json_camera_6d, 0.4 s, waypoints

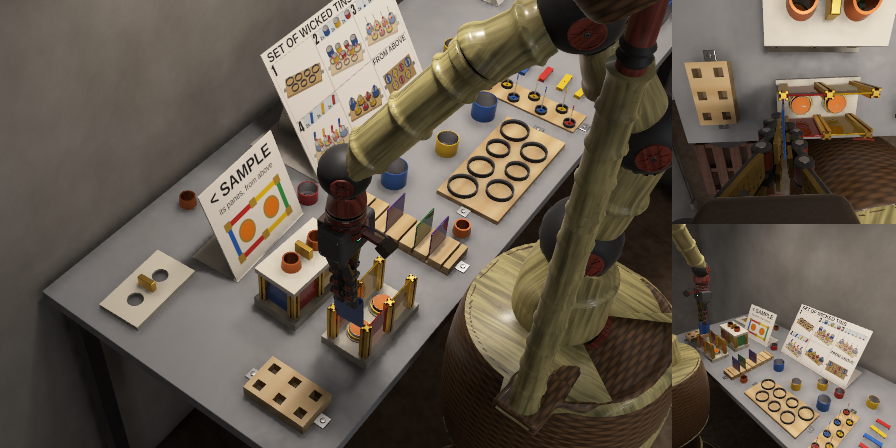R 21 117 1569, 3 70 71, 59 -59 55, 2. Base. Camera 1398, 2 -68 -74
{"arm": {"position": [0.021, 0.117, 1.569], "rotation": [-0.804, -0.407, 0.433, 0.594, -0.586, 0.552], "gripper": 0.002}, "base": [0.000, 0.000, 0.000]}

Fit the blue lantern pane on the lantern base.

{"arm": {"position": [0.024, 0.148, 1.598], "rotation": [-0.805, -0.449, 0.388, 0.593, -0.587, 0.551], "gripper": 0.000}, "base": [0.000, 0.000, 0.000]}
